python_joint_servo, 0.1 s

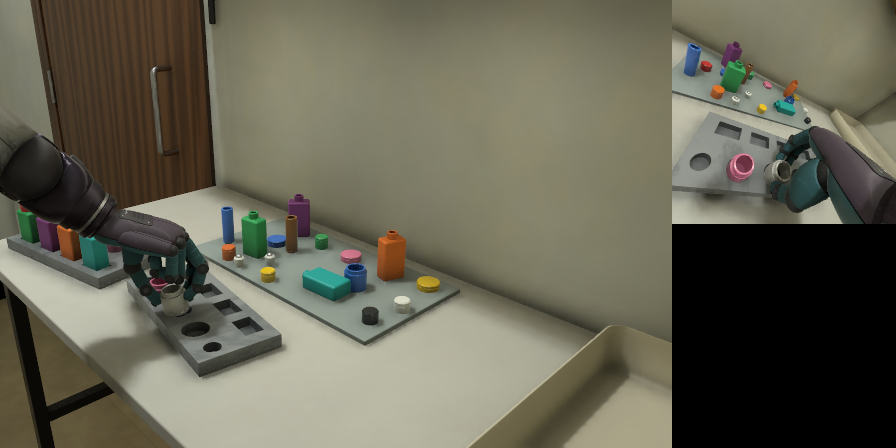R joints -76 12 -51 133 -67 32 118, 427 63 49, 13 -7 -99, 82 -55 15, 26, tips 15 26 124, 24 67 125, 6 68 125, -10 43 56, -22 42 51. Torso joints 631. Base. Camera 32 -572 430, 70 61 -37, 66 -75 1
arm.servo_j([-1.327, 0.213, -0.896, 2.324, -1.172, 0.553, 2.062])
arm.gripper.move(0.026)
arm.move_thumb(0.015, 0.026, 0.124)
arm.move_index(0.024, 0.067, 0.125)
arm.move_middle(0.006, 0.068, 0.125)
arm.move_ring(-0.010, 0.043, 0.056)
arm.move_little(-0.022, 0.042, 0.051)
torso.move(0.631)
base.move(0.000, 0.000, 0.000)

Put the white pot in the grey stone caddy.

arm.servo_j([-1.238, 0.211, -0.856, 2.290, -1.018, 0.515, 1.874])
arm.gripper.move(0.012)
arm.move_thumb(0.016, 0.040, 0.120)
arm.move_index(0.023, 0.060, 0.123)
arm.move_middle(0.006, 0.061, 0.123)
